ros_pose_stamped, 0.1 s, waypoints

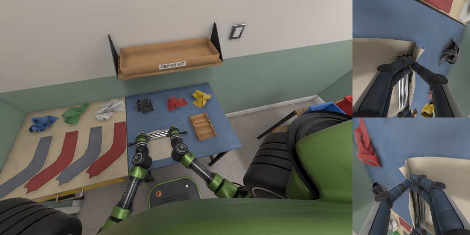R 473 -76 824, 60 0 -80, -80 1 -60, 0, tips 0 -7 146, 12 5 147, -12 4 147. L 473 111 824, 61 0 -80, 80 -2 60, 0, tips 0 7 146, 12 -5 147, -12 -5 147. Base. Camera 98 -16 1604, 51 -12 -85, -23 -97 0
right_pose: {position: {x: 0.4727, y: -0.0760, z: 0.8237}, orientation: {x: -0.667, y: 0.674, z: -0.222, w: 0.227}}
right_gripper: {position: 0.0000}
right_thumb: {thumb_x: 0.0000, thumb_y: -0.0066, thumb_z: 0.1460}
right_index: {index_x: 0.0115, index_y: 0.0047, index_z: 0.1472}
right_middle: {middle_x: -0.0115, middle_y: 0.0039, middle_z: 0.1470}
left_pose: {position: {x: 0.4725, y: 0.1107, z: 0.8242}, orientation: {x: 0.675, y: 0.665, z: 0.228, w: 0.223}}
left_gripper: {position: 0.0000}
left_thumb: {thumb_x: 0.0000, thumb_y: 0.0070, thumb_z: 0.1463}
left_index: {index_x: 0.0115, index_y: -0.0046, index_z: 0.1473}
left_middle: {middle_x: -0.0115, middle_y: -0.0049, middle_z: 0.1474}
base: {forward: 0.0000, left: 0.0000, turn_left: 0.000}

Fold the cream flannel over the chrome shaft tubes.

right_pose: {position: {x: 0.4643, y: -0.0758, z: 0.8244}, orientation: {x: -0.664, y: 0.675, z: -0.225, w: 0.230}}
right_gripper: {position: 0.0007}
right_thumb: {thumb_x: 0.0000, thumb_y: 0.0110, thumb_z: 0.1372}
right_index: {index_x: 0.0115, index_y: -0.0090, index_z: 0.1408}
right_middle: {middle_x: -0.0115, middle_y: -0.0096, middle_z: 0.1405}
left_pose: {position: {x: 0.4641, y: 0.1109, z: 0.8249}, orientation: {x: 0.674, y: 0.664, z: 0.231, w: 0.226}}
left_thumb: {thumb_x: 0.0000, thumb_y: -0.0127, thumb_z: 0.1365}
left_index: {index_x: 0.0115, index_y: 0.0106, index_z: 0.1405}
left_middle: {middle_x: -0.0115, middle_y: 0.0097, middle_z: 0.1406}
base: {forward: 0.0005, left: -0.0005, turn_left: 0.000}
